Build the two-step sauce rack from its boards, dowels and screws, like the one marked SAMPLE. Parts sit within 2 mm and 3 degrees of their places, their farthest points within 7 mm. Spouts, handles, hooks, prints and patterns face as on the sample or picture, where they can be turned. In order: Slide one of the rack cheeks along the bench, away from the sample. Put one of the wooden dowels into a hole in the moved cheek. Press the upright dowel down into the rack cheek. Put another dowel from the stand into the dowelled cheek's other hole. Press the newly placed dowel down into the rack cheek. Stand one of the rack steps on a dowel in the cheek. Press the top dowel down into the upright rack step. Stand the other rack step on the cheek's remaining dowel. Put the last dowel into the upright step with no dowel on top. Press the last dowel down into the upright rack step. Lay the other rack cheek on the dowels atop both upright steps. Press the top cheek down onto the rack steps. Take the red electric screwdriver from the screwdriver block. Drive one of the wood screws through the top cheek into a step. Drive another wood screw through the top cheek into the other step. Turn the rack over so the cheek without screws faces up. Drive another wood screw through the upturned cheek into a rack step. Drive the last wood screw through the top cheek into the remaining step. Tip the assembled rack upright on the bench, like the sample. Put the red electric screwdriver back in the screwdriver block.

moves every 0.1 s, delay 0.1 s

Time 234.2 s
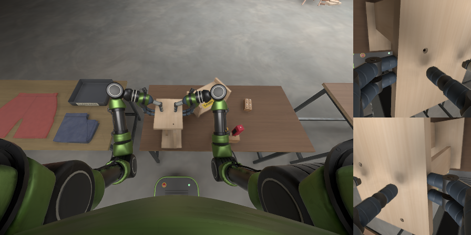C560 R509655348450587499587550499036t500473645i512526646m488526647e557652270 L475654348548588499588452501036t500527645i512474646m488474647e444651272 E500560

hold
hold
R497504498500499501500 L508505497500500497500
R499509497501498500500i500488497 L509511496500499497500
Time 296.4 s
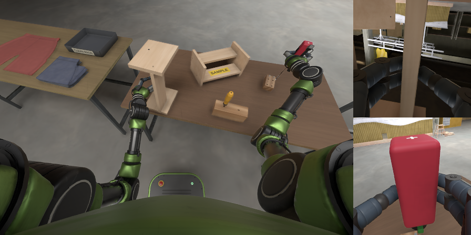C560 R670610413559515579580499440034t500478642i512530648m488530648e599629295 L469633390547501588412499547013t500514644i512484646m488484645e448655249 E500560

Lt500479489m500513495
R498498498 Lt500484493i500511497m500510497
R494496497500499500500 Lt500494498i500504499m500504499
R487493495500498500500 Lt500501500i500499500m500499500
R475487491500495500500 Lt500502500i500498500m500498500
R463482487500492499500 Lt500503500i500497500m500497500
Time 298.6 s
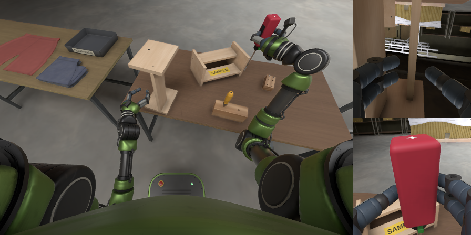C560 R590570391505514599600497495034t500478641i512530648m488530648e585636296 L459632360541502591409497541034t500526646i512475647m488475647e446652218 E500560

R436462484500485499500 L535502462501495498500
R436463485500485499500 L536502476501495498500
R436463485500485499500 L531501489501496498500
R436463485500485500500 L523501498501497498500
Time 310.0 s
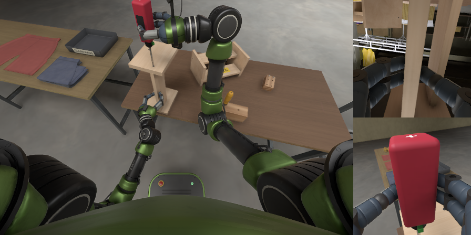C560 R479552364420515558558498581035t500478642i512530647m488530648e541623315 L477633361535501594406500535013t500515644i512485646m488485646e439653227 E500560

R500513503 Lt500487495m500510496
R499513503
R499514503
hold
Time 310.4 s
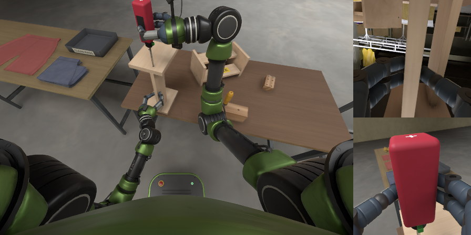C560 R479552364420515558558498581035t500478642i512530647m488530648e541623315 L477633361535501594406500535013t500515645i512485646m488485646e439653227 E500560

hold
R500514503
hold
Li500512495
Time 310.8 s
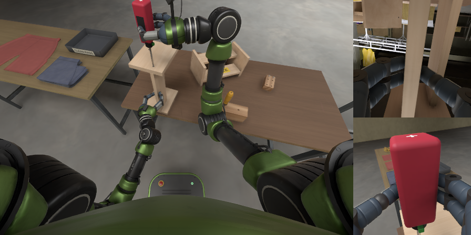C560 R479552364420515558558498581035t500478642i512530648m488530648e542623315 L477633361535501594406500535013t500515645i512485646m488485646e439653227 E500560

hold
Lt500488495
hold
hold
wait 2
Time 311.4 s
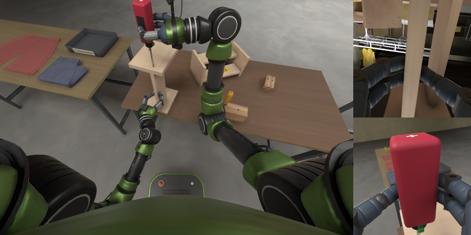C560 R479552364420515557558498582035t500478642i512530648m488530648e542623315 L477633361535501594406500535013t500515645i512485646m488485646e439653227 E500560

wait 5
R500511502 Lt500493498i500506498m500505499
R500507501498502499500 Lt500501500i500501500m500501500
R501500500 Lt500502500i500499500m500499500
R502491500499502500500 L501500500t500503500i500497500m500497500
R508478499 Lt500503500i500496500m500496500
R516465497501502501500 Lt500506500i500493500m500494500
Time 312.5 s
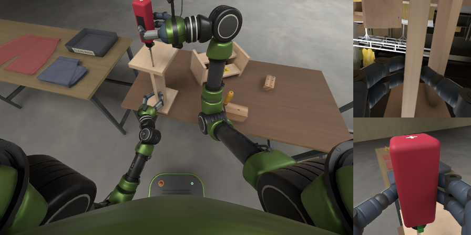C560 R479551363420516557558499581035t500477643i512529647m488529647e542621316 L477633361535501594406500535019t500518645i512483646m488483646e439653226 E500560

R527453495t500533484i500469488m500468488 L502499500t500506500i500495500m500495500
R537449496 L503499502501500500500i500496500m500496500
R545446497 L506500508
R549446499 L508500514
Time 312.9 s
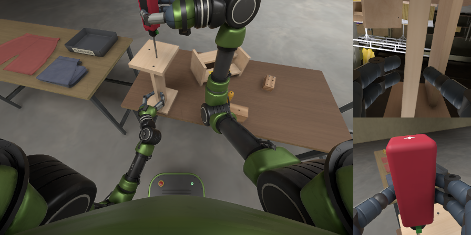C560 R487537362420515559559499581035t500476643i512528647m488528647e547610324 L478633361535500594406500535030t500524645i512477646m488477646e440653227 E500560

R551445499 L510500520t500501500
R551446499 L511500524
R548448498 L511500527500500499500
R543454497 L511499528t500497500i500503500m500504500
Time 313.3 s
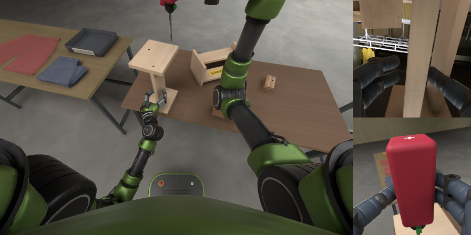C560 R505519363420515559559499581035t500476643i512528647m488528647e560595333 L481633369535500594406500535032t500525645i512476646m488476646e443655234 E500560

R532464497 L510499525t500496500i500504500
R522475498 L508499521i500504500m500504500
R512485498 L506500515t500496500i500504500m500504500
L503499509t500496500i500504500m500504500
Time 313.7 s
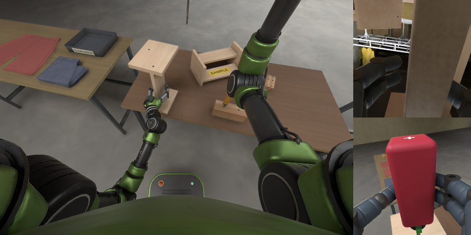C560 R513510362420515559559499581035t500476643i512528647m488528647e567586335 L484633375535500594406501535024t500521645i512480646m488480646e446655241 E500560

L502500505t500496500i500504500m500504500
Lt500501500i500504500m500504500
Lt500502500i500504500m500504500
Li500504500m500504500
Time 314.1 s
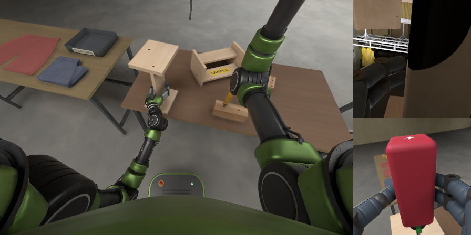C560 R514509362420515559559499581035t500476643i512528647m488528647e568586335 L484633377535500594406501535018t500520645i512484646m488485646e447655243 E500560

Li500504500m500504500
Li500504500m500505500
Li500504500m500499500
Lt500493498i500504498m500505498
Lt500479491i500514493m500515493
Rt500534483i500470489m500469489 Lt500468483i500524487m500525487
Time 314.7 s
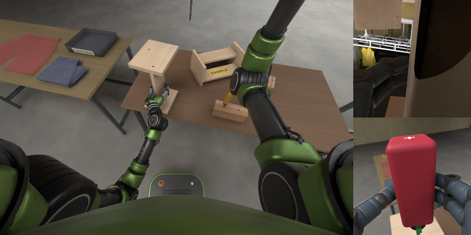C560 R514509362420515559559499581035t500476643i512528647m488528647e568586335 L485633378535500594406501535015t500520645i512489646m488488646e447655243 E500560

Lt500467481i500526486m500527485
L499499498m500527485
Li500526486
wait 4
R498499498
hold
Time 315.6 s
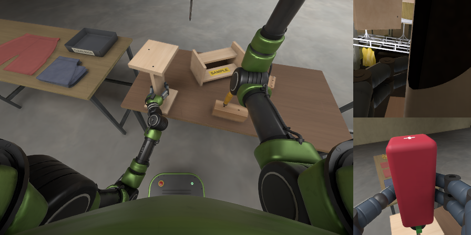C560 R514509362421515559559499581035t500476643i512528647m488529647e568586335 L485633378535500594406501535012t500518644i512489646m488489646e447655243 E500560

hold
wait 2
L499496498
L499491498
L499484498
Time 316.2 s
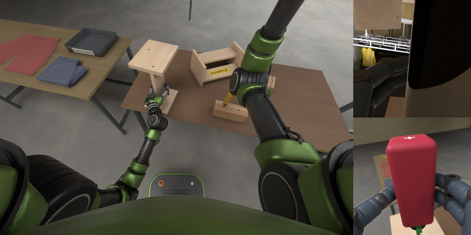C560 R514509362420515559559499581035t500476643i512528647m488529647e568586335 L484633378535500594406501535012t500518644i512489646m488489646e447655243 E500560

Rt500534482 L499476498501500500500
L500469498
L501467497t500469483i500528485
L501470498i500530483m500526486
